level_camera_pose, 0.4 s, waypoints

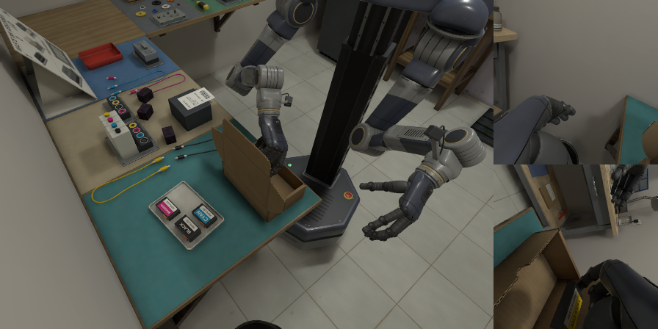R 51 632 500, -45 82 -35, 61 0 -79, 40, tips 14 9 125, 15 85 125, 6 45 63, -10 43 56, -22 42 51. L 282 569 329, -78 62 13, 17 0 99, 96, tips 15 12 123, 21 -106 124, 4 -106 125, -13 -107 122, -28 -104 102. Base. Camera 1562, 1 78 62, 100 -1 0
R513658375455582465561500421040t500500500i500500500m500500500r500500500l500500500 L570642332422562513517500599096t500500500i500500500m500500500r500500500l500500500 B500500500

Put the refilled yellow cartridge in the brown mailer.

R509667372455582465561500421025t501518499i501482499
